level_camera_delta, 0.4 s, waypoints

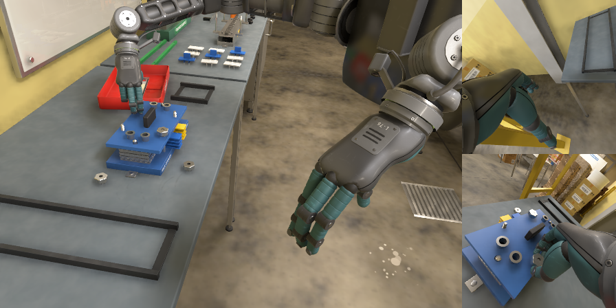R -236 448 879, 1 100 0, 19 0 -98, 22, tips 15 29 124, 24 66 125, 6 65 125, -10 41 61. L 146 304 324, 0 100 0, 85 0 53, 96, tips 15 12 123, 21 -106 124, 4 -106 125, -12 -107 122. Base. Camera 533, 3 56 83, 100 -5 0

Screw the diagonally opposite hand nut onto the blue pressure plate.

R501501500500580500486t502517494i499489497m500492497r500501496 L500500500 B500500500
